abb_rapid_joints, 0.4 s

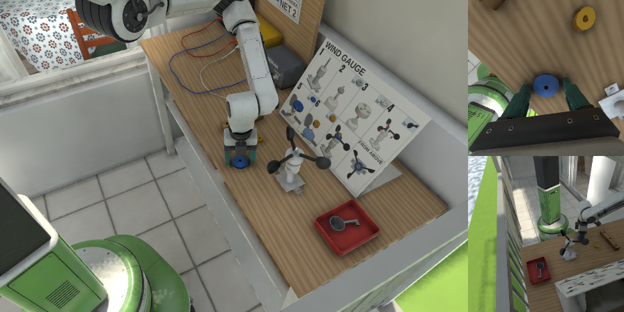R joints -9 79 132 118 -56 -61 13, 514 -185 19, 0 0 -100, 70 -71 0, 66. Torso joints 518. Base. Camera 8 -614 842, 47 42 -77, 67 -74 0
MoveAbsJ [-9.5,78.9,132.2,118.4,-56.2,-60.9,13.3], vmax, fine, tool0;
g_MoveTo 65.7;
Set_torso [517.6];
Set_base [0.0,0.0,0.0];

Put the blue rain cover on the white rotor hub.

MoveAbsJ [-9.5,78.5,132.5,117.9,-55.9,-60.7,13.5], vmax, fine, tool0;
g_MoveTo 25.7;
Set_base [0.1,-0.2,0.0];
